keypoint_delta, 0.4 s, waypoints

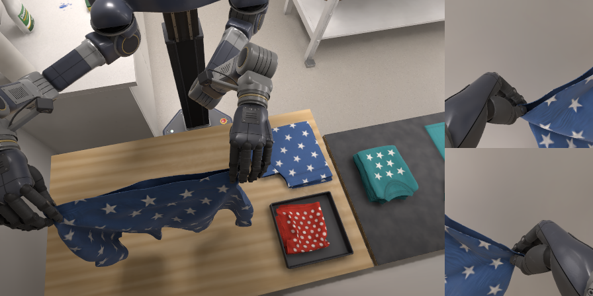R -304 491 77, 37 74 -56, 40 -67 -62, 0, tips 16 38 125, 22 52 126, 4 48 125, -13 47 122, -28 49 109. L 34 490 155, -8 71 -70, 9 71 70, 0, tips 15 -42 124, 22 -51 126, 4 -47 125, -13 -47 122, -28 -49 110. Base. Camera 1852, 1 92 40, 100 -1 0

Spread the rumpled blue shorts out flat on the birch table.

R506500473499503502503496497t505542476i496473487m502489494r500500500l500500500 L506500472501503503501496496t506460475i497525487m501512493r500499500l501499500 B473500501
